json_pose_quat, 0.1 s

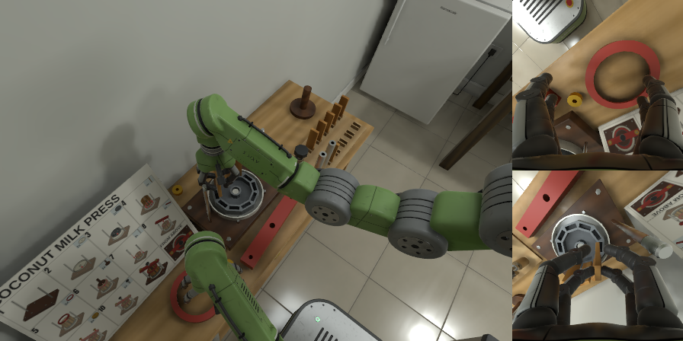R 614 -82 187, -2 -1 -100, 58 81 -2, 17, tips 19 -17 147, 18 17 146, -18 10 145, -18 -10 145. L 462 114 63, 0 0 -100, 58 81 0, 126, tips 18 74 147, 18 -74 146, -18 -74 147, -18 74 146. Base. Camera 293 222 928, 30 -45 -84, -78 -62 5
{"right": {"position": [0.614, -0.082, 0.187], "rotation": [0.009, -0.305, -0.952, 0.006], "gripper": 0.017, "thumb": [0.019, -0.017, 0.147], "index": [0.018, 0.017, 0.146], "middle": [-0.018, 0.010, 0.145], "ring": [-0.018, -0.010, 0.145]}, "left": {"position": [0.462, 0.114, 0.063], "rotation": [0.000, -0.307, -0.952, 0.001], "gripper": 0.126, "thumb": [0.018, 0.074, 0.147], "index": [0.018, -0.074, 0.146], "middle": [-0.018, -0.074, 0.147], "ring": [-0.018, 0.074, 0.146]}, "base": [0.000, 0.000, 0.000]}

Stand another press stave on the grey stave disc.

{"right": {"position": [0.622, -0.075, 0.177], "rotation": [0.003, -0.305, -0.952, 0.001], "middle": [-0.018, -0.005, 0.137], "ring": [-0.018, 0.005, 0.137]}, "left": {"middle": [-0.018, -0.074, 0.146]}}
